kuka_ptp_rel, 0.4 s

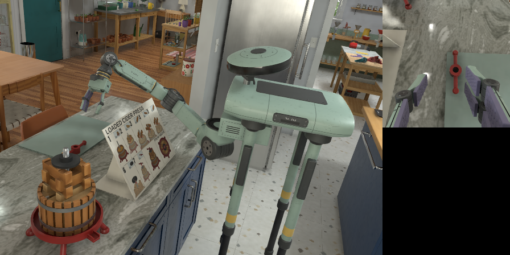R joints 44 100 -63 65 -59 98 -51, 816 22 207, 5 60 -80, 100 -7 0, 56. Torso joints 619. Base. Camera 136 1304 808, 15 -90 -41, -97 -22 13

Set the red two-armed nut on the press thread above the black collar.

PTP_REL {A1 -2.40, A2 -6.81, A3 -4.34, A4 4.01, A5 -4.38, A6 -8.44, A7 0.77}
